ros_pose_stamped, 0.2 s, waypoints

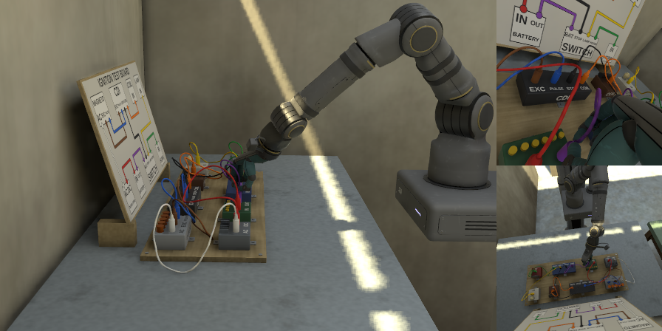R 566 18 77, 19 12 -97, 57 -82 1, 0, tips 15 31 91, 16 45 92, 6 36 56. Base. Camera 535 1271 470, 1 -97 -26, -100 -1 1
pose: {position: {x: 0.5661, y: 0.0180, z: 0.0765}, orientation: {x: -0.948, y: -0.298, z: -0.112, w: 0.030}}
gripper: {position: 0.0000}
thumb: {thumb_x: 0.0152, thumb_y: 0.0306, thumb_z: 0.0908}
index: {index_x: 0.0156, index_y: 0.0454, index_z: 0.0922}
middle: {middle_x: 0.0056, middle_y: 0.0362, middle_z: 0.0555}
base: {forward: 0.0000, left: 0.0000, turn_left: 0.000}

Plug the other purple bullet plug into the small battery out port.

pose: {position: {x: 0.5654, y: 0.0186, z: 0.0646}, orientation: {x: -0.948, y: -0.297, z: -0.108, w: 0.030}}
thumb: {thumb_x: 0.0187, thumb_y: 0.0544, thumb_z: 0.0729}
index: {index_x: 0.0216, index_y: 0.0223, index_z: 0.0722}
middle: {middle_x: 0.0056, middle_y: 0.0362, middle_z: 0.0541}
base: {forward: 0.0000, left: -0.0001, turn_left: 0.000}
